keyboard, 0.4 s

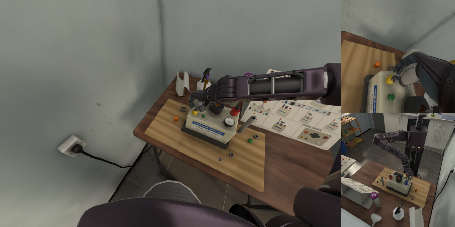R 107 409 335, 0 100 1, -47 -1 88, 8, tips 13 29 105, 21 50 106, 6 51 106, -8 34 52, -18 33 47. Base. Camera 602, 0 80 60, 100 0 0

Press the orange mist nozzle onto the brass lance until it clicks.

> a41 r6 w25 e16 z32 thumb 0 -5 -1 index -1 6 -1 middle -1 6 -1 ring 0 0 1 little 0 0 1
